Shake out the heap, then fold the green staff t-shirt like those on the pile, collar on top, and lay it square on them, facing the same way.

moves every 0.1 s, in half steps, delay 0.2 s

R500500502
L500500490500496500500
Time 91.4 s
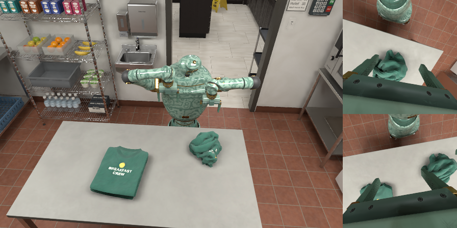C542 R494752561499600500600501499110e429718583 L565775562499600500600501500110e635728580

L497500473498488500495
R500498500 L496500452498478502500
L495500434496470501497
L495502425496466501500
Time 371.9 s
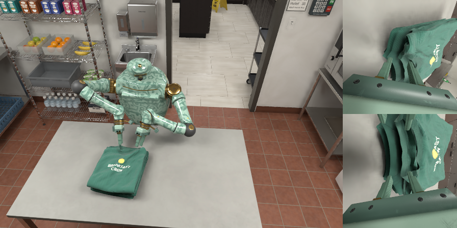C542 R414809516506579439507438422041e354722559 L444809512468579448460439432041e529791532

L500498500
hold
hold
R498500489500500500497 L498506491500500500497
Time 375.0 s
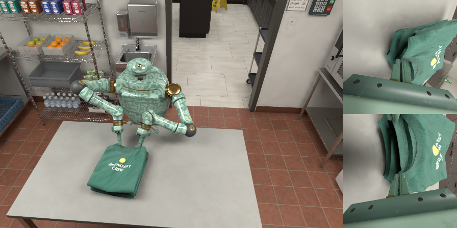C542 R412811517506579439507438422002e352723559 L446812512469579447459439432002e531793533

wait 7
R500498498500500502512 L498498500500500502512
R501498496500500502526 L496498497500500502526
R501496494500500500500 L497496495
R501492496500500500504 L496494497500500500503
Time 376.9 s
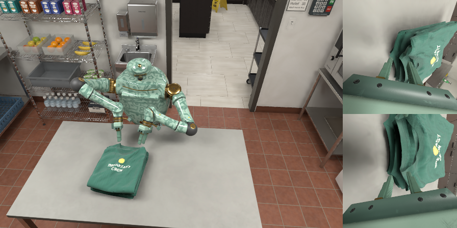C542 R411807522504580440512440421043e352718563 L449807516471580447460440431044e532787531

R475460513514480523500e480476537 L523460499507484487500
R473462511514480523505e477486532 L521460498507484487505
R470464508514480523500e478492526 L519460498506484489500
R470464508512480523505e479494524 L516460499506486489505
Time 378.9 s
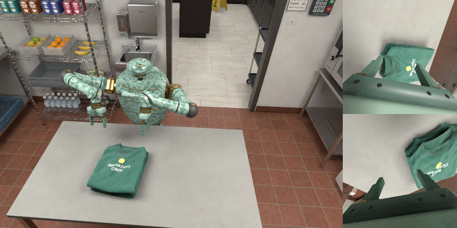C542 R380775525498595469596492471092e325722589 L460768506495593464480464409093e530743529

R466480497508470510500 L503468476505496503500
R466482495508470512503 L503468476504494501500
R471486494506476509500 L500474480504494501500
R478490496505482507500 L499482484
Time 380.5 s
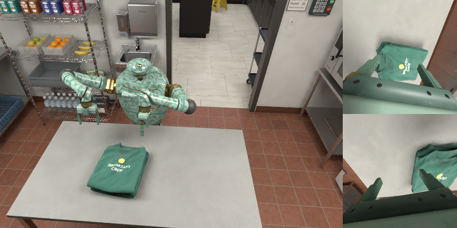C542 R369770523497597476600504502100e324722591 L460759498495595470485469406101e527738529

done
